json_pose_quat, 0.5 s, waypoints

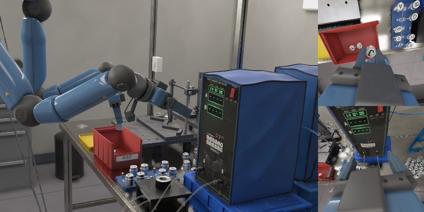R 721 -107 398, 60 64 -49, 73 -69 0, 94. L 395 331 211, 23 8 -97, 35 -94 1, 29. Base. Camera 925 -1306 707, -21 95 -24, 97 22 4
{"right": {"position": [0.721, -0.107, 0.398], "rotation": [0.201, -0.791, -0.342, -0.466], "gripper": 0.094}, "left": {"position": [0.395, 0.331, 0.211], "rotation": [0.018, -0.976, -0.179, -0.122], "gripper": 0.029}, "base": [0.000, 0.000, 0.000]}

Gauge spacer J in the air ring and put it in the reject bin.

{"left": {"position": [0.383, 0.342, 0.211], "rotation": [0.023, -0.973, -0.195, -0.118], "gripper": 0.000}}
